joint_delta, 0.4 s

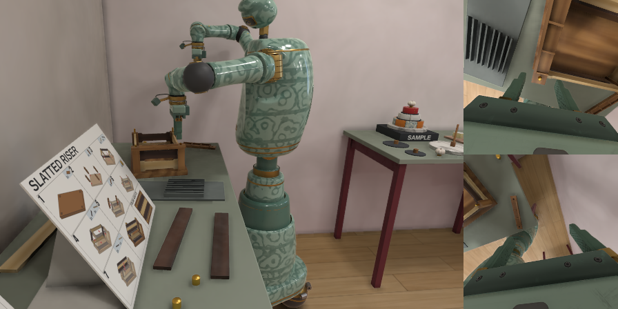R joints 166 63 -147 119 -96 106 -172, 361 -343 372, 0 -1 -100, -1 -100 1, 110. L joints 88 49 -95 122 112 -101 122, 385 192 167, 0 0 -100, 29 -96 0, 58. Torso joints 379. Base. Camera 181 1414 485, -1 -95 -31, -100 0 4

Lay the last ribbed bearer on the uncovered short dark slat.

B500501486
